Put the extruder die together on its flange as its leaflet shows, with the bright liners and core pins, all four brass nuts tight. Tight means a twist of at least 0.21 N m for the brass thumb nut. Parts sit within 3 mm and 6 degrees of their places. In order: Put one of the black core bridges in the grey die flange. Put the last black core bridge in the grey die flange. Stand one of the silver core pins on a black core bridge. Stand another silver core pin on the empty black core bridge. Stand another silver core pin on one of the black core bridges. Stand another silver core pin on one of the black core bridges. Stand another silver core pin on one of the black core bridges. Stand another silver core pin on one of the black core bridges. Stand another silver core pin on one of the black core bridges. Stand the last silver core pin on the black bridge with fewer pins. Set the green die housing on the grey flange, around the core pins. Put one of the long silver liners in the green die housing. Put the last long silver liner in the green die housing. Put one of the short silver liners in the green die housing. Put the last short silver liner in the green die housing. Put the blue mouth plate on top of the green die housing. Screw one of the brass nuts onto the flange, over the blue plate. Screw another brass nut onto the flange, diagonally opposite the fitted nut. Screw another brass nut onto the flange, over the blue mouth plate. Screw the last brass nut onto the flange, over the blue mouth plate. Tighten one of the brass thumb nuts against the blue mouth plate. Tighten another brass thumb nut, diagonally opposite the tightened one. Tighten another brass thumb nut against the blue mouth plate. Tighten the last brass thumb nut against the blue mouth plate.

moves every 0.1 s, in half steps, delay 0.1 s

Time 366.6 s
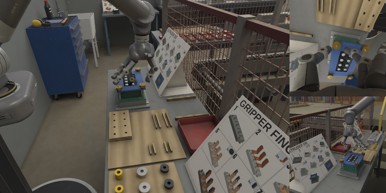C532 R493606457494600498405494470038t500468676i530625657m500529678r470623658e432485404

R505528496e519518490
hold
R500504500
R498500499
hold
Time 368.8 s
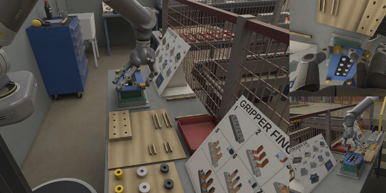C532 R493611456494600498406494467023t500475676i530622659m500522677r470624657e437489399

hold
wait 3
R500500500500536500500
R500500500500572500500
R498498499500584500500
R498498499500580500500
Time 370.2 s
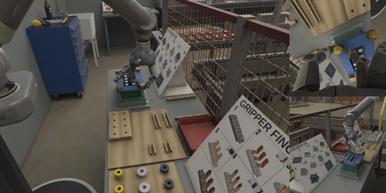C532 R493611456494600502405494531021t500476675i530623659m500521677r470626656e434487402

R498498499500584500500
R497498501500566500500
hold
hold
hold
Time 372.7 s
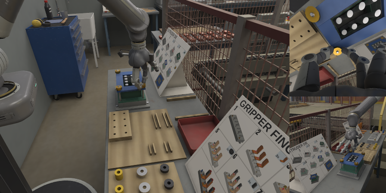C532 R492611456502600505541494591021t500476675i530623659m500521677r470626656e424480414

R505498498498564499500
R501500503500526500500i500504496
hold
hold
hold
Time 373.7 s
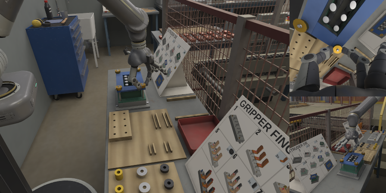C532 R494611455505600503574494568023t500475676i530625657m500521678r470626656e422480418

R496500503t500497500m500503500
Rt500495500m500506500
Rt500495499r500499501
Ri500503497
Rt500498500
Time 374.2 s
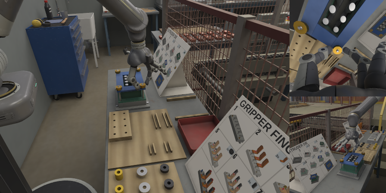C532 R493611456504600504574494567036t500469676i530621660m500528678r470626656e422479418

Rt500501500
Ri500504496
Rt500501500i500505496
hold
Ri500503497
hold
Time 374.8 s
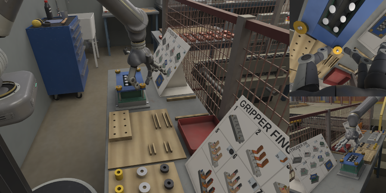C532 R493611456504600504574494567038t500468676i530625657m500529678r470625656e422479417

R500490500
R497468501
R491456500500490500500
R480468496500466500500
R469486494500440500500
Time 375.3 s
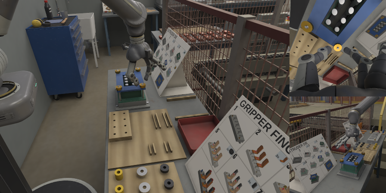C532 R492604456504600505570493571038t500468676i530625657m500529678r470625656e419477416

R463498493499422502500
R455500494497412501500
R454502493500410500500
R454504493500410500500
R454506493499410502500
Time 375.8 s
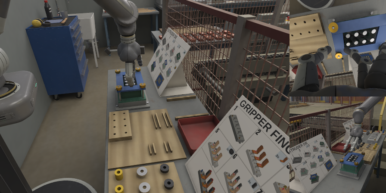C532 R480604454500600506499494600038t500468676i530625657m500529678r470625656e415473409

R453504494499410502500
R455504495500412500500
R460506494500418500500
R471510495499434502500
R479516497499454502500
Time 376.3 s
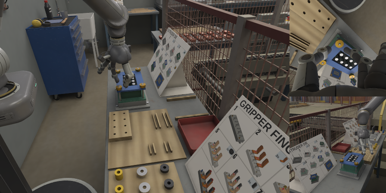C532 R468605452496600504426494567038t500468676i530625657m500529678r470625656e412472404

R487526499
R491530500500496500500
hold
R500504500
hold
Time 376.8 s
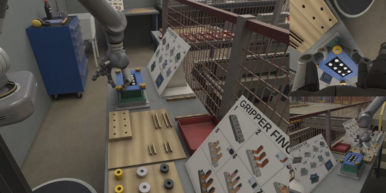C532 R466611452495600503417494555038t500468676i530625657m500529678r470625656e415473403

hold
hold
R501500498t500502500m500498500
R501500498502502501500t500505500m500495500
hold
Rt500504500m500495500
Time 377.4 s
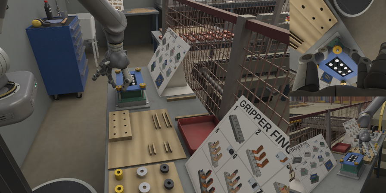C532 R466611452495600504418494556032t500471676i530625657m500526678r470625656e415473403

Rt500504500m500495500
Rt500504500m500495500
Rt500499500m500499500
Rt500507498i500497503m500489496r500497503
Rt500514495i500493506m500478491r500494505
Rt500521492i500493506m500469486r500493506
Ri500504496r500504497
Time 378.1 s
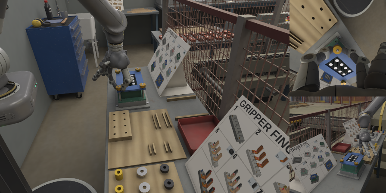C532 R466611452495600504418494556023t500475675i530622659m500521678r470622659e415473403

hold
hold
Rr500502498
Rr500503497
hold
hold
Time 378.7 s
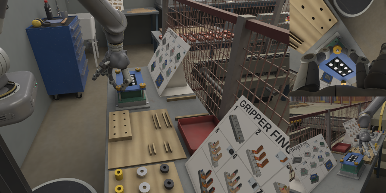C532 R466611452495600504418494556022t500475675i530626655m500520677r470626656e415473403

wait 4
R500498500500536500500
R500498500500572500500
R500498500500584500500
R501498498500580500500
R500498500500550500500
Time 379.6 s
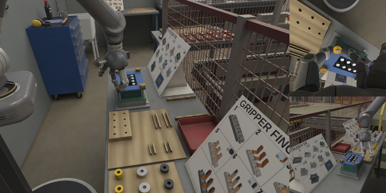C532 R466611452497600505449494586021t500475675i530626655m500520677r470626656e413472405

hold
hold
hold
R500498500500500500500
hold
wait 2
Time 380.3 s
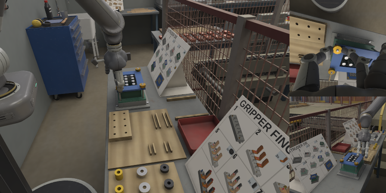C532 R466611452498600506469494595021t500475675i530626655m500520677r470626656e411471407

hold
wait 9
R500498500500536500500
R498498499500574500500
R498498499500586500500
R498498499500580500500
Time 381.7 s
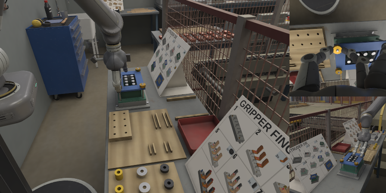C532 R466611452500600506505494600021t500475675i530626655m500520677r470626656e410471408

R500498500500550500500
hold
hold
hold
R500498500500536500500
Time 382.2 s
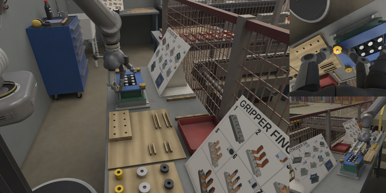C532 R466611452502600506534494594021t500475675i530626655m500520677r470626656e407470411

R500498500500574500500
R499498502501586498500
R499498502501580498500
R500498500500550500500
R500498500
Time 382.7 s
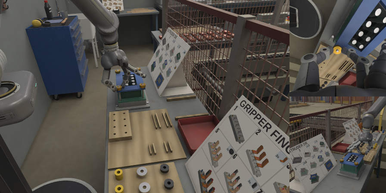C532 R466611452505600504583493555021t500475675i530626655m500520677r470626656e404469415

hold
hold
R500498500500538500500
R500498500500576500500
R499498502500588500500
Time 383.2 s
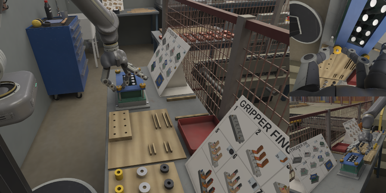C532 R466611452506600502593494536021t500475675i530626655m500520677r470626656e404469416

R499498502500582500500
R500500500500550500500
R500500500500518500500
hold
hold
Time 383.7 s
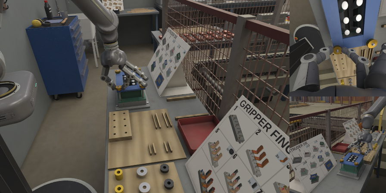C532 R466611452506600500599494490023t500475675i530626655m500521678r470626656e402470420

R501500498500544500500
R501500498500584500500
R498500495500568500500
R496500491500528500500
hold
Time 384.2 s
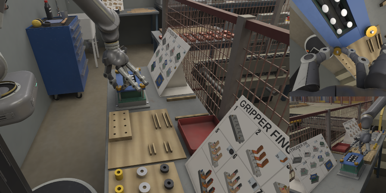C532 R466611453506600498587494451021t500476675i530626655m500521678r470626656e401470423

R495500493
hold
hold
R495500493498546499500
R495500493498582499500
R499500497500560500500
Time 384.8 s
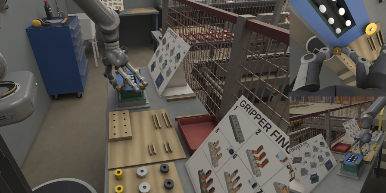C532 R466611452505600496580494440022t500475675i530626655m500521678r470626656e401470424

Rt500521492
hold
hold
Rt500511496m500484494r500501499
Rt500499500m500499500r500501500
R506500506500506496500t500498500m500501500
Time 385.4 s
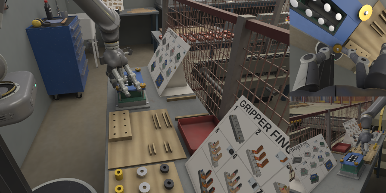C532 R465611451502600495563495423023t500474676i530626655m500521678r470626656e401471426

Rt500497500m500503500
Rt500497500m500503500
Rt500496500m500506500r500500501
Rt500496500i500499501r500499501
Rt500496500
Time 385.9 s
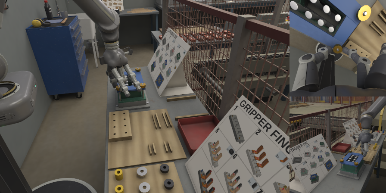C532 R465611452504600495561494421033t500469676i530626655m500526678r470627655e400471426

hold
Ri500499501
Rr500503497
hold
Rt500501499
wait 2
R501476503t500502500
R504454509500498500500t500502500
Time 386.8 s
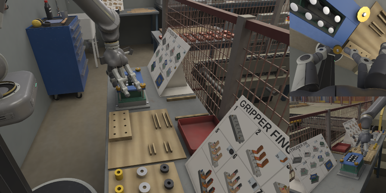C532 R466611452504600495561494421041t500465676i530625657m500529678r470622659e400471426

R515460536500492500500t500503500
R528482566499486502500
R539498590499482502500
R541504600500480500500
R541504600500480500500
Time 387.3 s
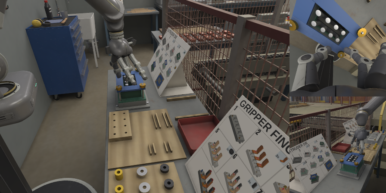C532 R472603465504600495568494427038t500468675i530625657m500529678r470622659e401472430

R542504601500480500500
R544506602501480498500
R540506597503480499500
R532508582503482499500
R527514563501486498500
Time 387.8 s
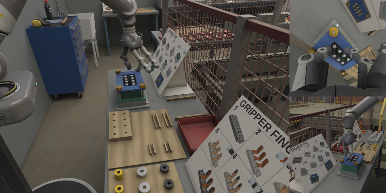C532 R483605493505600496581494442038t500468675i530625657m500529678r470622659e412485444

R516524536
R507530516
R501520503503500499500
R501506498
hold
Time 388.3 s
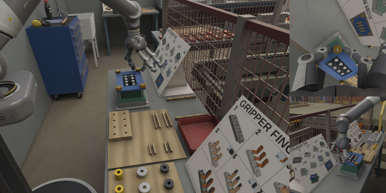C532 R487610502505600496585494447038t500468675i530625657m500529678r470622659e417492451

hold
R500500500t500503501m500495500r500502498
R500502500t500504501
Rt500504500m500495500
Rt500506500m500494500r500503497
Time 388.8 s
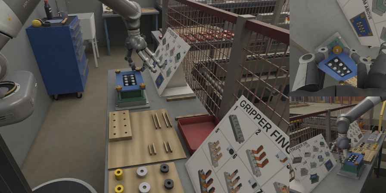C532 R487611502505600497584494447031t500471676i530625657m500525678r470621660e417492450

Rt500506500m500495500
Rt500505500m500494500
R500500500t500504499i500499501m500494498
Rt500511496i500494505m500482493r500501499
Rt500519492i500493506m500471486r500497503
Rt500521491i500492506m500468485r500493505
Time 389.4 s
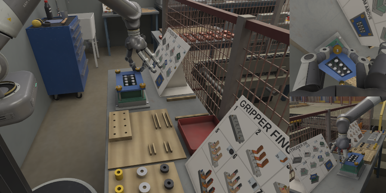C532 R487611502505600497584494447023t500475676i530622659m500521678r470620661e417492450

Ri500506495m500469485r500504496
hold
Rr500510491
hold
Ri500501499
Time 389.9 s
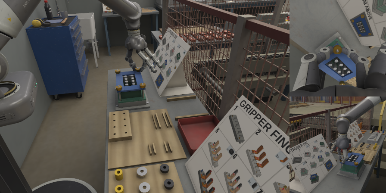C532 R487611502505600497584494446022t500475676i530626656m500520678r470624657e417492450

Ri500501499r500501499
hold
Ri500501499
hold
Ri500502498
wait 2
R500498500500536500500
R500498500500572500500
R500498500498584499500
R500498500498580499500
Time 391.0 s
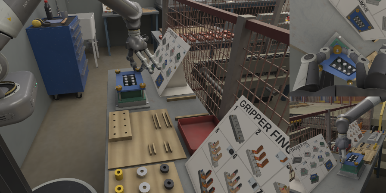C532 R487611502504600496567494426021t500476676i530627655m500520678r470626655e416493453

R500498500500550500500
hold
hold
R500498500500536500500
R500498500500574500500
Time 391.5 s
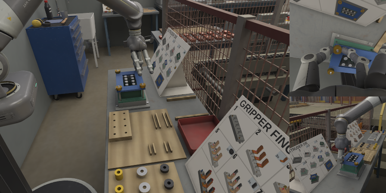C532 R487611502502600494534494406021t500476676i530627655m500520678r470626655e414495456

R500498500500586500500
R500498500500580500500
R500498500500550500500
R500498500500518500500
hold
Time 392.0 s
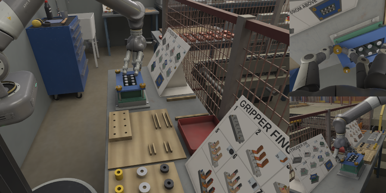C532 R487611502498600494471494404022t500475676i530627655m500521678r470626655e412498461

hold
Rt500510497m500483494
Rt500499500i500501500m500499500
Rt500498500m500501500
Rt500498500m500502500
R500500500t500497500m500503500
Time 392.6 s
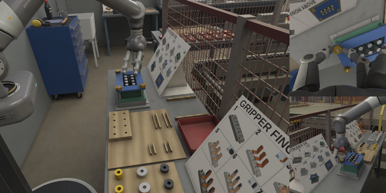C532 R487611502498600494470494405026t500473676i530627655m500523679r470626655e412498461

Rt500495500i500499501m500506500
Rm500506500r500499501
Ri500498502m500504500
Rt500499500
hold
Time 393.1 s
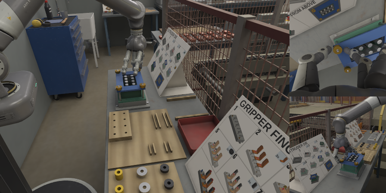C532 R487611502498600494469494405038t500468676i530626656m500530679r470625656e412498461

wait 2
R500472500t500492500m500507500
R499442497t500484500m500516500
R491418491t500477500m500523500
R485416482500498500500t500473500m500526500
R483438481500484500500t500472499m500527499
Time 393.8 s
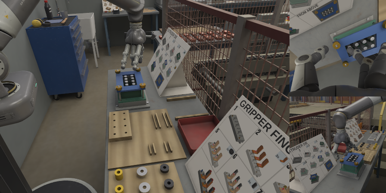C532 R486600501499600494469494405065t500455676i530625656m500544679r470625656e409493458

R486466483500470500500t500480499m500518499
R487480486500464500500t500488499
R485482485502462501500
R484480480502464501500
R484478480502464501500t500499500
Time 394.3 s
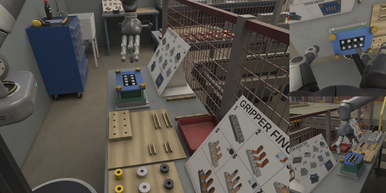C532 R482589497500600495495495400118t500428676i530625656m500570678r470625656e404484450

R481480480502464501500
R480480478502464501500
R480478475500464500500
R480478475500464500500
R479480477501464503500
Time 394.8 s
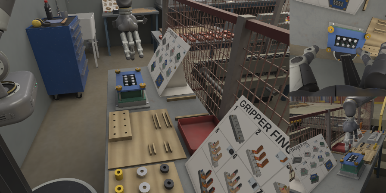C532 R477583491502600497530497405119t500427676i530625656m500570678r470625656e400477441

R480480478501464503500
R481480476501464503500
R480480475502464501500
R480480478502466501500
R481482480501468503500
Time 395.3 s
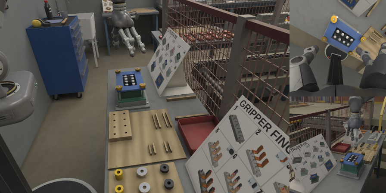C532 R471578484501600499562499421119t500427676i530625656m500570678r470625656e396471432

R488486484499476502500
R491492491499484502500
R496496495
hold
hold
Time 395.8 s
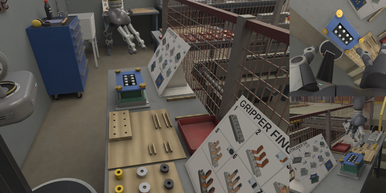C532 R468575481500600500576500435119t500427676i530625656m500570678r470625656e394469427

R500500500
hold
hold
hold
hold
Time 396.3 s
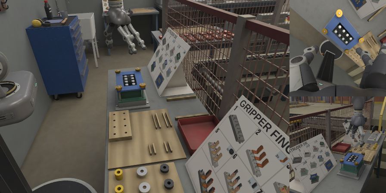C532 R468575481500600500576500435119t500427676i530625656m500570678r470625656e394469427

hold
hold
hold
hold
hold
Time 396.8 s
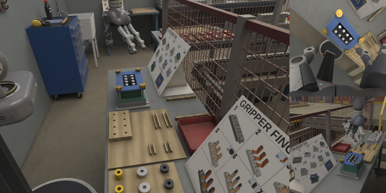C532 R468575481500600500576500435119t500427676i530625656m500570678r470625656e394469427

done
